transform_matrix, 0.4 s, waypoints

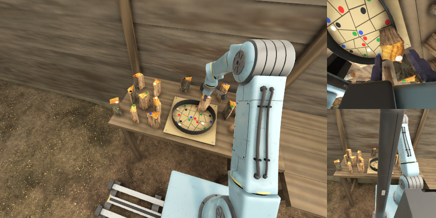R 596 121 144, 1 -1 -100, 95 -32 1, 55. Base. Camera 13 205 732, 59 17 -79, 27 -96 0
matrix: 0.318 0.948 0.007 0.596 0.948 -0.318 -0.006 0.121 -0.003 0.009 -1.000 0.144; gripper: 0.055
base: 0.000 0.000 0.000

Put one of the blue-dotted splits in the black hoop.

matrix: 0.647 0.762 0.036 0.669 0.761 -0.648 0.034 0.125 0.050 0.006 -0.999 0.175; gripper: 0.042
